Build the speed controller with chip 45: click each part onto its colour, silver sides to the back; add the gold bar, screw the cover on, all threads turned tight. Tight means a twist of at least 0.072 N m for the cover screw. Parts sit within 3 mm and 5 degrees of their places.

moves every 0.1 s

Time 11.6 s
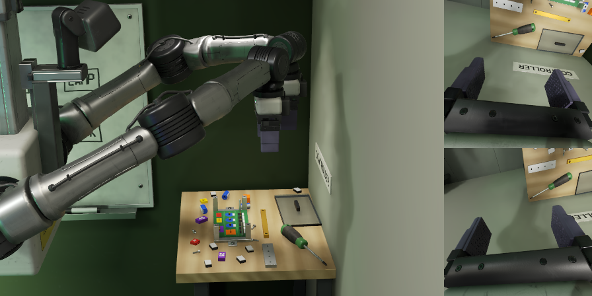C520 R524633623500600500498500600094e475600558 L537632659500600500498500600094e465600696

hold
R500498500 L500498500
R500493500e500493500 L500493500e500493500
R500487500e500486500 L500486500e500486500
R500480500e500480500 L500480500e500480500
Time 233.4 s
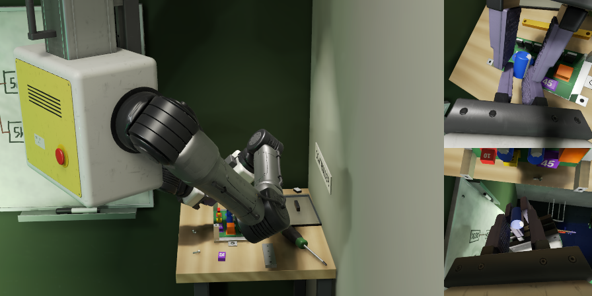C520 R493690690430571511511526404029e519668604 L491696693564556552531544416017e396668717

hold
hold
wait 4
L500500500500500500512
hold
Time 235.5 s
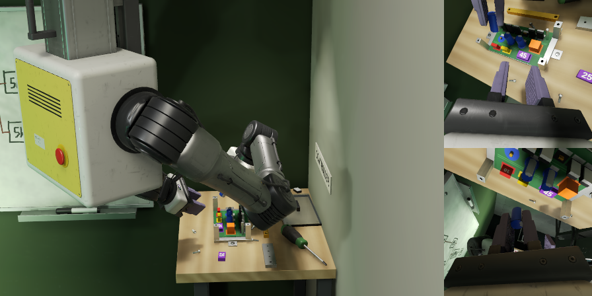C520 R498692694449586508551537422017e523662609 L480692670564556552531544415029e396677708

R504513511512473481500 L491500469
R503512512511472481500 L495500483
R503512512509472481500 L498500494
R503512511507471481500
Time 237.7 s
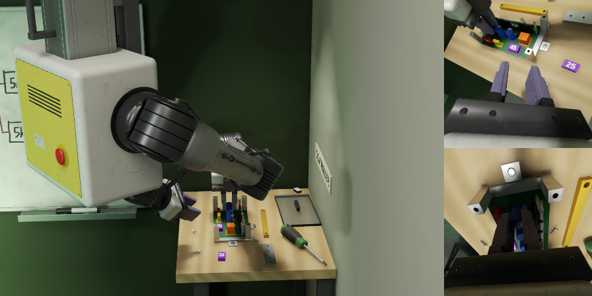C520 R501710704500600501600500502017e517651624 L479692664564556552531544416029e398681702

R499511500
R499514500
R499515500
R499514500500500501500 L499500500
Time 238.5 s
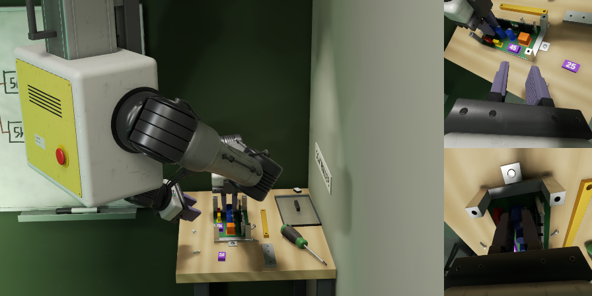C520 R501711704500600501600500502017e516652624 L479692664564556552531544416029e398681702

R499499500
R499498500
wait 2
R499498500500500500510
R499498500500500500509
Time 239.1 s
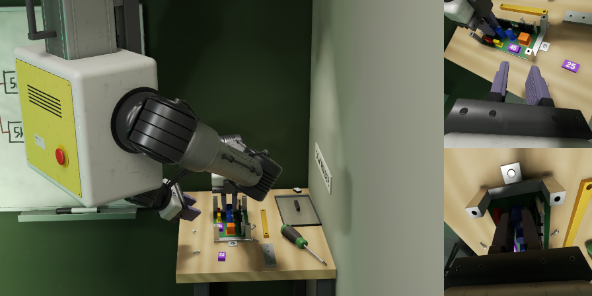C520 R501711704500600501600500502017e516652624 L478692664564556552531544416029e398681702

hold
hold
hold
R501501499
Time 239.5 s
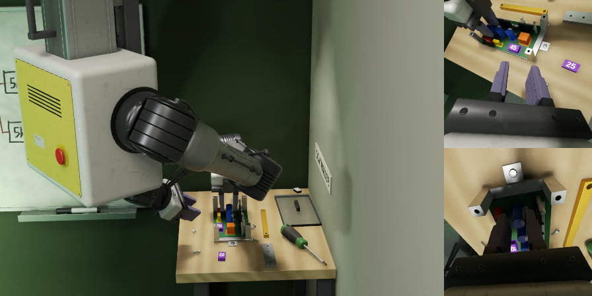C520 R501710704500600501600500502026e516651624 L478692664564556552531544416029e398681702

R501499499
R500497500
R500491500
R500485498
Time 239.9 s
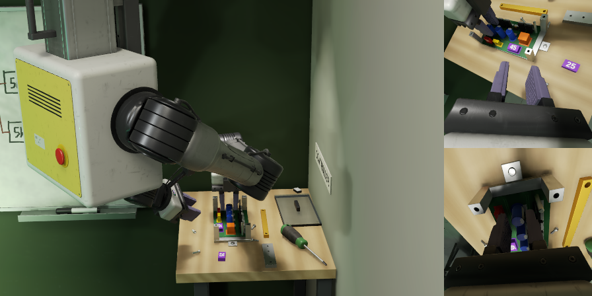C520 R501709704500600500600500502026e517651624 L478692664564556552531544416029e398681702

R504480491503500500500
R508479481508500500500
R513481467513500501500 L503500502500500500503
R515484456516500502500 L508498508499499499500
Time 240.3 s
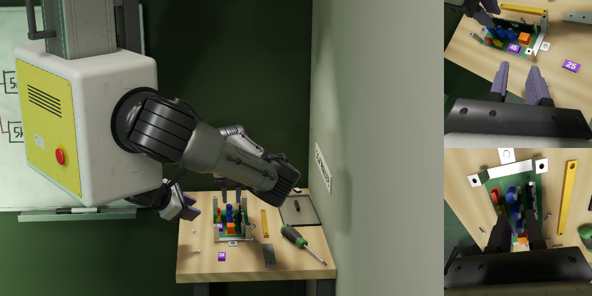C520 R503700697500599511600500502026e528653613 L479692664564556552531544415029e398681702

R517485450518500501500 L516497519498498498500
R517485449520500501500 L524495530496498498500
R517485449520500502500 L530495538495498497500
R518485449520500502500e522508421 L534496542495497496500
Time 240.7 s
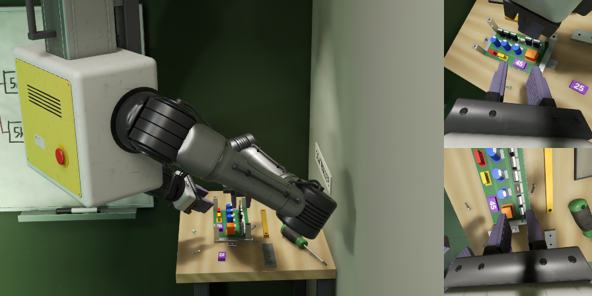C520 R510694676499593538600500502026e543657584 L488690675565557551535538414032e401677708

R517485449519500501500e515505421 L535498543495497496500
R516485450519500501500 L535499543494497496500
R514487458516500501500 L534501543494497497500
R511491470512500501500 L534503543494497497500
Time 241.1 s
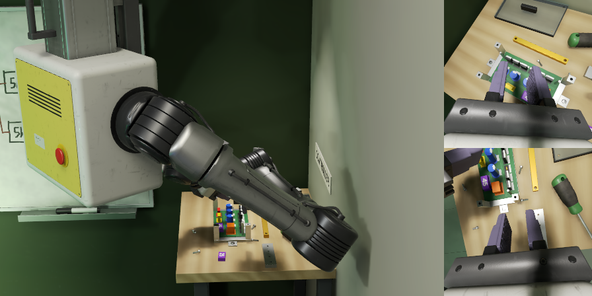C520 R516687655498580560600500502026e547657552 L503690692565557550540529413032e405671714

R506495483507500501500 L534504544495497496500
R502498493 L534506544495496496500
L535508543495496497500
L535511542494497497500
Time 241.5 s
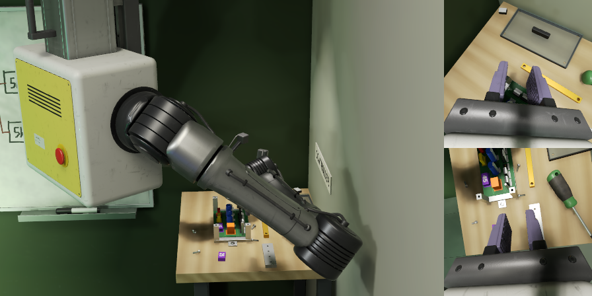C520 R517686651498576565600501502026e547656545 L518692710565558548546520414032e412667717

L535512543494497496500
L534515543495497496500e523497498
L535516542495497497500e527498496
L535519542495497497500
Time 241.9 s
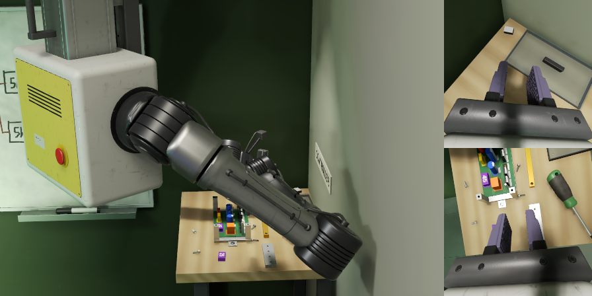C520 R517686651498576565600501502026e547656545 L533698728566559546551511414032e422665717

L534519542495497497500
L532521540495497497500
L527519533495498498500
L520515523497498499500
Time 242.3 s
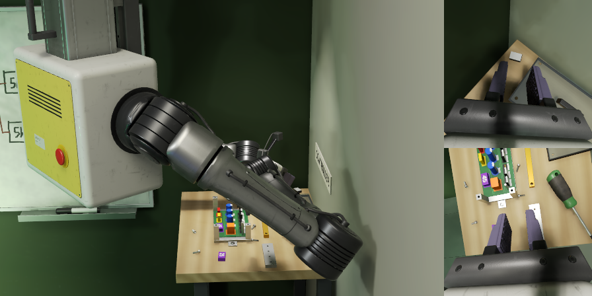C520 R517686651498576565600501502026e548656545 L547706744567560545555502416032e436662714

R500500500 L511509513499499499500
L504505504
L500502500
hold
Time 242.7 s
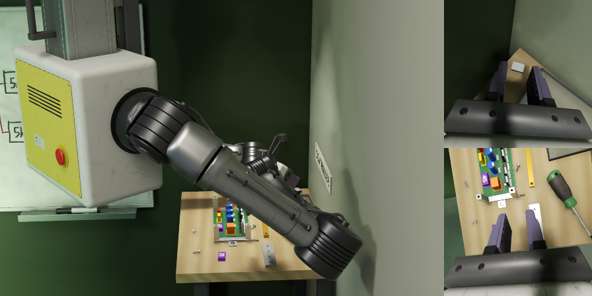C520 R517686651498576565600501502026e548656545 L550708747567560545555500417032e441660713

hold
L503503501500501501500
L506506502500503501500
L510508504501505501500
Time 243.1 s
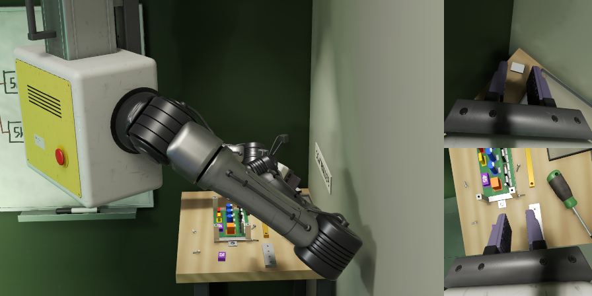C520 R517686651498576565600501502026e548656545 L551709748567560543554501416032e443660712

L512510506502506501500
L511510506501505501500
L509508505501503501500
L506505503
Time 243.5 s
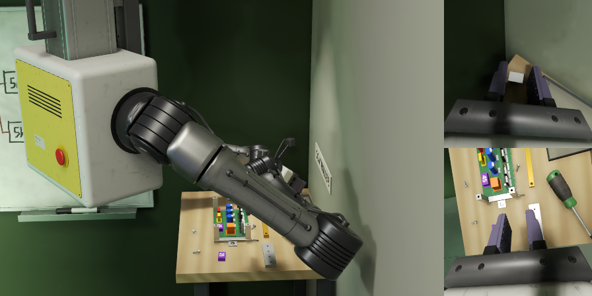C520 R517686651498576565600501502026e548656545 L555713750569560540548503412032e450657709

L504503502500501500500
hold
hold
hold
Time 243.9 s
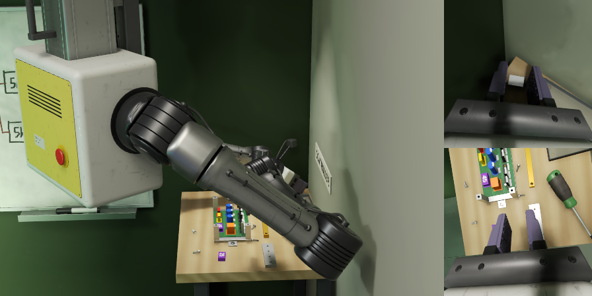C520 R517686651498576565600501502026e548656545 L556714751569560539547503412032e452656709

L500500499500500500486
hold
hold
hold
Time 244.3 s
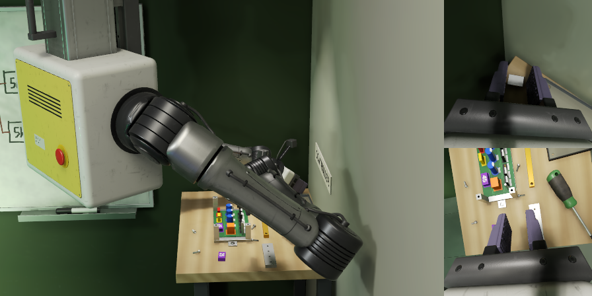C520 R517686651498576565600501502026e548656545 L556714750569560539547503412032e452656709

hold
hold
hold
L500500500500500500493
L500500500500500500504
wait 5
L500498500500499500500
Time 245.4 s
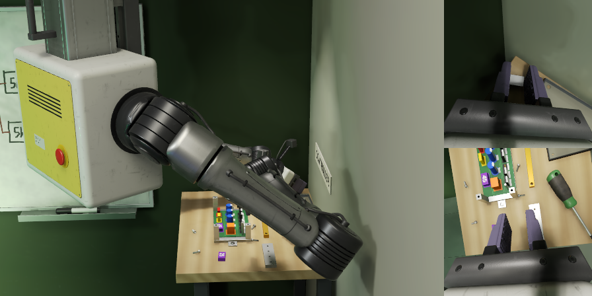C520 R517686651498576565600501502026e548656545 L556714750569560539547503412023e452656709

L498495500500498501500
L493491498499492502500
L487488496497485502500
L480486493497478503500
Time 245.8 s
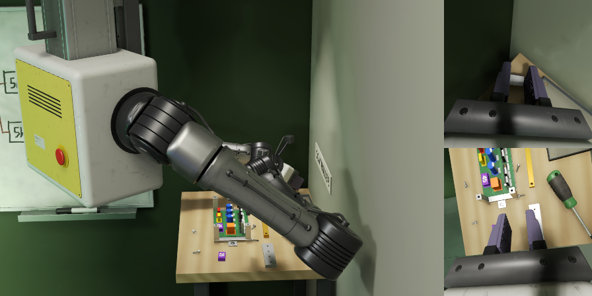C520 R517686651498576565600501502026e548656545 L553710749561563547560502420023e448658710

L475486492497472503500
L472490492498468502500
L471495491499467502500
L471501489501467502500
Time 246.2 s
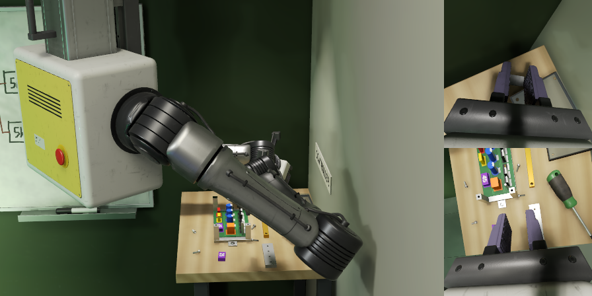C520 R517686651498576565600501502026e548656545 L541706746533566567588503453023e445663708

L471505489503468501500
L472510489504469500500
L474514490505471500500
L480514491504478500500
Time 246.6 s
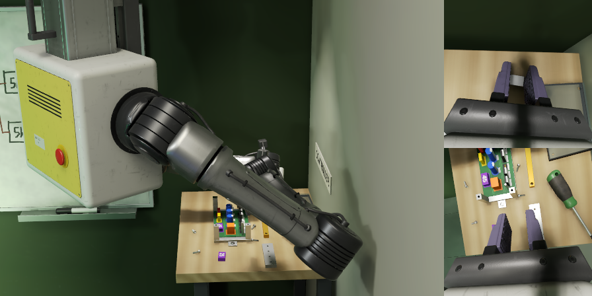C520 R517686651498576565600501502026e548656545 L529710742502562579600504494023e448667701

L487513494503485500500
L493509498502492500500
L498505499
L500502500
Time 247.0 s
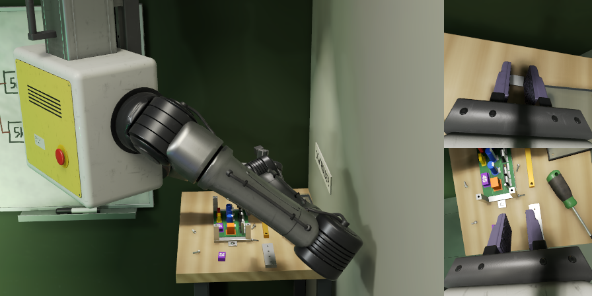C520 R517686651498576565600501502026e548656545 L527713741495560580600504504023e450668697

hold
hold
hold
L500498500
L499496500500497500500
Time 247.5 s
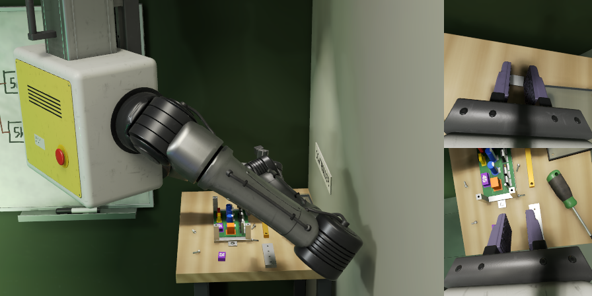C520 R517686651498576565600501502026e548656545 L527713741495560580600504504023e450668697

L496495498499490500500
L493496496499482500500
L490498494499474500500
L488500494500470500500
